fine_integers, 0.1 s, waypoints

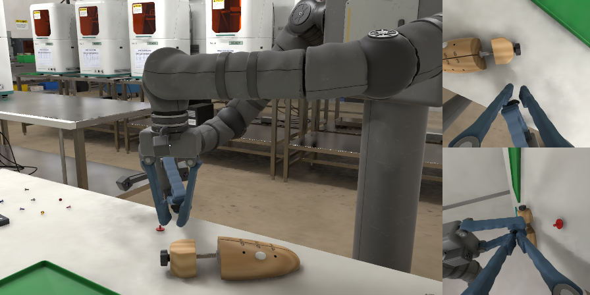R 584 -71 873, 32 94 -12, -11 -9 -99, 2. L 609 -56 856, -1 -1 -100, 65 -76 0, 15. Camera 975 562 1160, -59 -77 -24, -79 61 0
58362,-7085,87310,-16617,3421,-1903,215,60931,-5648,85643,29400,10947,-261,1500

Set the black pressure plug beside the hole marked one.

58353,-7071,87291,-16602,3477,-1869,0,60924,-5653,85592,29400,10946,-265,0
